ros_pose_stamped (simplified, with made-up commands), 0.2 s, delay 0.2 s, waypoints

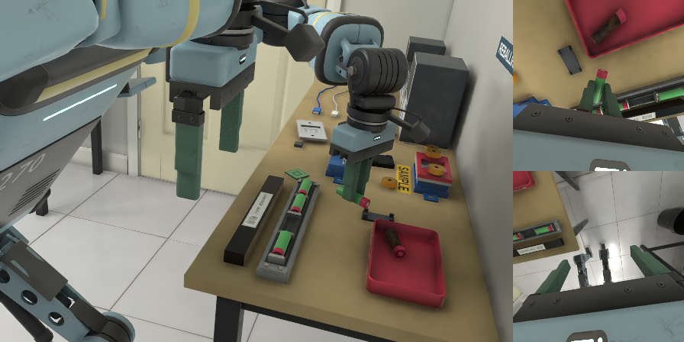R 412 -131 236, 0 0 -100, 0 -100 0, 110. L 557 212 68, 1 1 -100, -55 -84 -1, 16. Base. Camera 556 -571 446, -19 88 -42, 96 26 9
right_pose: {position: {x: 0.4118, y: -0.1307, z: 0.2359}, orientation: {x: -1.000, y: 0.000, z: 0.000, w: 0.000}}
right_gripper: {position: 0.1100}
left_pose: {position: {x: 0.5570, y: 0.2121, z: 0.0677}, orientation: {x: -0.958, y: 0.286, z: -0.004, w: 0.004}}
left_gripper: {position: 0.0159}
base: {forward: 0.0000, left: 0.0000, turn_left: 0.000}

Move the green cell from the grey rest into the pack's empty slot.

right_pose: {position: {x: 0.4119, y: -0.1307, z: 0.2355}, orientation: {x: -1.000, y: 0.000, z: 0.000, w: 0.000}}
left_pose: {position: {x: 0.5331, y: 0.1851, z: 0.0677}, orientation: {x: -0.905, y: 0.426, z: -0.004, w: 0.003}}
left_gripper: {position: 0.0000}
base: {forward: -0.0002, left: -0.0001, turn_left: 0.000}
